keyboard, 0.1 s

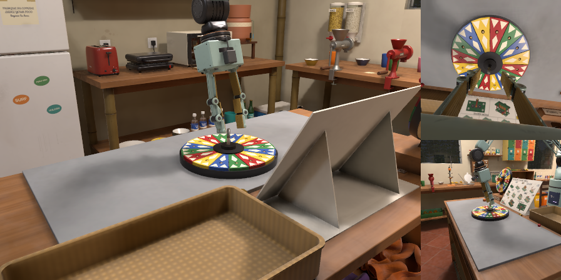R 59 307 999, 17 96 -23, 81 0 59, 65. Base. Camera 431, 0 34 94, 100 1 0

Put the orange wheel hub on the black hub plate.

> d22 r2 w8 i3 j3
